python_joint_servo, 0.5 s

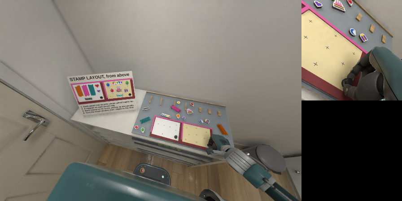R joints -34 70 -9 125 13 -42 60, 348 -303 40, 0 -1 -100, 100 0 0, 2, tips 15 35 124, 16 59 125, 7 45 63, -10 43 56, -22 42 51. Torso joints 835. Base. Head 14 54. Camera 122 12 697, 57 15 -81, 24 -97 0
arm.servo_j([-0.592, 1.225, -0.164, 2.174, 0.219, -0.734, 1.054])
arm.gripper.move(0.002)
arm.move_thumb(0.015, 0.035, 0.124)
arm.move_index(0.016, 0.059, 0.125)
arm.move_middle(0.007, 0.045, 0.063)
arm.move_ring(-0.010, 0.043, 0.056)
arm.move_little(-0.022, 0.042, 0.051)
torso.move(0.835)
base.move(0.000, 0.000, 0.000)
head.move(0.245, 0.942)

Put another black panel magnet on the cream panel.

arm.servo_j([-0.592, 1.225, -0.164, 2.175, 0.220, -0.735, 1.054])
arm.gripper.move(0.005)
arm.move_thumb(0.015, 0.032, 0.124)
arm.move_index(0.016, 0.060, 0.125)
arm.move_ring(-0.010, 0.042, 0.056)
